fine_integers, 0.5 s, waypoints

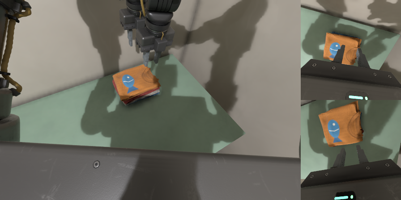R 471 20 232, 6 13 -99, 51 -86 -8, 34. L 596 94 230, 6 13 -99, 51 -86 -9, 36. Base. Camera 118 4 529, 51 3 -86, 5 -100 0
47072,2004,23155,-29238,-7889,-1416,3429,59648,9446,23014,-29197,-7883,-1437,3641,0,0,0

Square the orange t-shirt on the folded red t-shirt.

48018,-1927,22089,-29239,-7887,-1411,3429,60371,7748,17994,-29197,-7884,-1438,3473,20,-1,-1
